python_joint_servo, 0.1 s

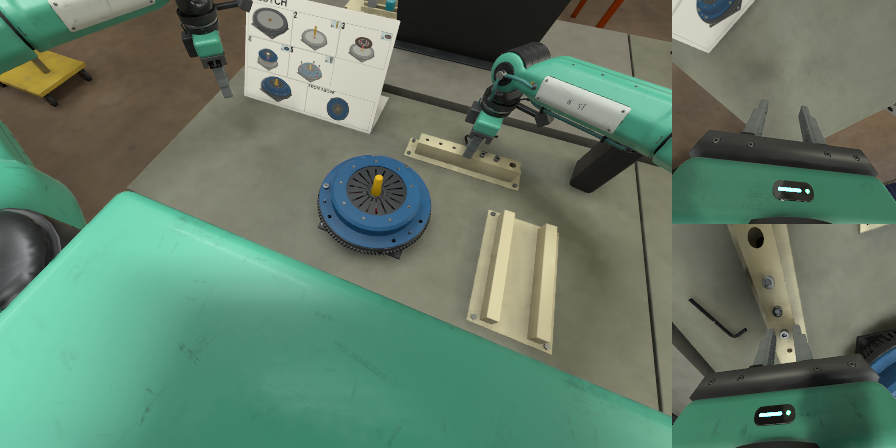R joints 87 18 -100 69 -88 78 -35, 704 -84 878, 0 1 -100, -100 8 0, 25. L joints 97 73 -96 97 92 -90 -23, 552 495 989, -1 -1 -100, -73 -68 1, 46. Torso joints 628. Base. Camera 115 28 1400, 43 19 -88, 40 -92 0
right.servo_j([1.514, 0.320, -1.749, 1.204, -1.544, 1.355, -0.607])
right.gripper.move(0.025)
left.servo_j([1.686, 1.279, -1.680, 1.701, 1.613, -1.570, -0.406])
left.gripper.move(0.046)
torso.move(0.628)
base.move(0.000, 0.000, 0.000)

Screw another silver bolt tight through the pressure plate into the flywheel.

right.servo_j([1.514, 0.317, -1.749, 1.201, -1.544, 1.357, -0.608])
right.gripper.move(0.010)
